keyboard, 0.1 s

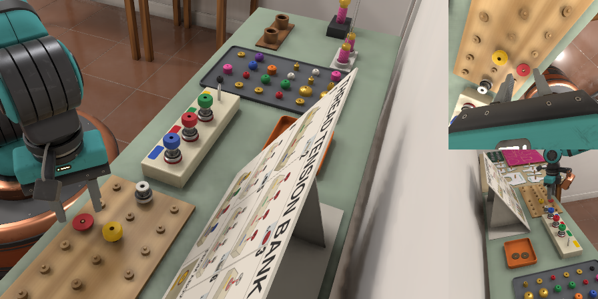R -205 484 391, 0 100 0, -92 0 -39, 41. Camera 536, 2 68 73, 100 -2 0

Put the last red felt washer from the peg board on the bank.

> f6
